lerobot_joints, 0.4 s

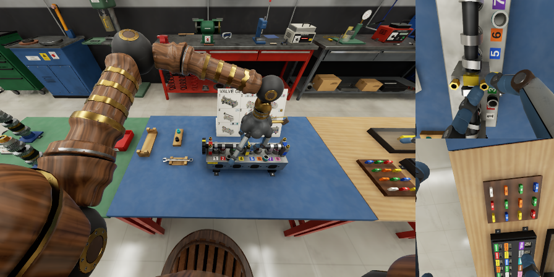R joints 93 107 -95 83 107 -87 31, 500 -796 257, 0 0 -100, 74 -67 0, 195, tips 0 -110 179, 145 0 158, 0 110 179, -146 0 158. L joints 13 108 -100 106 105 -76 146, 552 -111 180, 0 0 -100, -56 -83 0, 11, tips 0 15 179, 143 0 160, 0 -16 179, -146 0 157. Torso joints 266. Base. Head 10 48. Camera 113 9 688, 65 12 -75, 18 -98 0
{"right_j1.pos": 93.1, "right_j2.pos": 106.8, "right_j3.pos": -94.8, "right_j4.pos": 82.8, "right_j5.pos": 107.1, "right_j6.pos": -87.3, "right_j7.pos": 30.7, "right_grip.pos": 100, "right_thumb_x.pos": 0.0, "right_thumb_y.pos": -109.7, "right_thumb_z.pos": 178.7, "right_index_x.pos": 145.3, "right_index_y.pos": 0.0, "right_index_z.pos": 157.8, "right_middle_x.pos": 0.1, "right_middle_y.pos": 109.5, "right_middle_z.pos": 178.8, "right_ring_x.pos": -145.5, "right_ring_y.pos": 0.0, "right_ring_z.pos": 157.9, "left_j1.pos": 12.7, "left_j2.pos": 108.2, "left_j3.pos": -100.1, "left_j4.pos": 106.1, "left_j5.pos": 104.9, "left_j6.pos": -75.5, "left_j7.pos": 146.1, "left_grip.pos": 6, "left_thumb_x.pos": 0.0, "left_thumb_y.pos": 14.6, "left_thumb_z.pos": 179.0, "left_index_x.pos": 143.0, "left_index_y.pos": 0.0, "left_index_z.pos": 160.3, "left_middle_x.pos": -0.3, "left_middle_y.pos": -15.9, "left_middle_z.pos": 179.4, "left_ring_x.pos": -145.9, "left_ring_y.pos": 0.4, "left_ring_z.pos": 157.5, "t1.pos": 266.0, "forward.pos": 0.0, "left.pos": 0.0, "turn_left.pos": 0.0, "pan.pos": 10.1, "tilt.pos": 48.2}

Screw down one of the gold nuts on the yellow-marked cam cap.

{"right_j1.pos": 93.1, "right_j2.pos": 106.7, "right_j3.pos": -94.8, "right_j4.pos": 82.9, "right_j5.pos": 107.1, "right_j6.pos": -87.2, "right_j7.pos": 30.7, "right_grip.pos": 100, "right_thumb_x.pos": 0.0, "right_thumb_y.pos": -109.8, "right_thumb_z.pos": 178.6, "right_index_x.pos": 145.1, "right_index_y.pos": 0.0, "right_index_z.pos": 158.0, "right_middle_x.pos": 0.1, "right_middle_y.pos": 108.8, "right_middle_z.pos": 178.9, "right_ring_x.pos": -145.6, "right_ring_y.pos": 0.0, "right_ring_z.pos": 157.8, "left_j1.pos": 12.9, "left_j2.pos": 106.7, "left_j3.pos": -99.0, "left_j4.pos": 106.1, "left_j5.pos": 103.8, "left_j6.pos": -77.0, "left_j7.pos": 128.8, "left_grip.pos": 0, "left_thumb_x.pos": 0.0, "left_thumb_y.pos": 7.9, "left_thumb_z.pos": 174.7, "left_index_x.pos": 139.4, "left_index_y.pos": 0.0, "left_index_z.pos": 163.4, "left_middle_x.pos": 0.1, "left_middle_y.pos": -3.5, "left_middle_z.pos": 172.5, "left_ring_x.pos": -138.9, "left_ring_y.pos": 0.4, "left_ring_z.pos": 163.5, "t1.pos": 267.3, "forward.pos": 0.0, "left.pos": 0.0, "turn_left.pos": 0.0, "pan.pos": 10.1, "tilt.pos": 48.2}
